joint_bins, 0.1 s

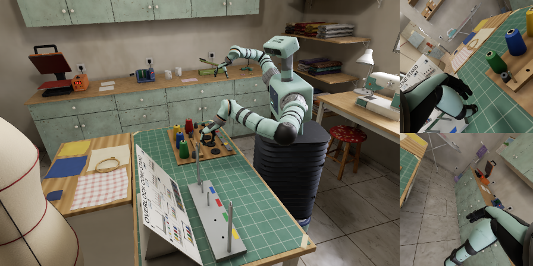R joints 135 116 -102 128 -129 103 -150, 400 -399 1142, 0 -1 -100, 91 -42 0, 81, tips 13 -10 103, 18 89 104, 3 90 105. L joints 55 84 -36 120 90 -99 99, 500 335 1012, 0 0 -100, -95 -32 0, 19, tips 13 -23 104, 20 -55 105, 5 -55 105. Torso joints 229. Base. Camera 488 1316 1607, 5 -88 -48, -100 -3 -4

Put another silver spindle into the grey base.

128 128 128 128 128 128 128 255 128 128 128 128 128 128 128 128 128 141 112 119 124 129 114 141 60 128 128 128 128 128 128 128 128 128 128 128 128 128
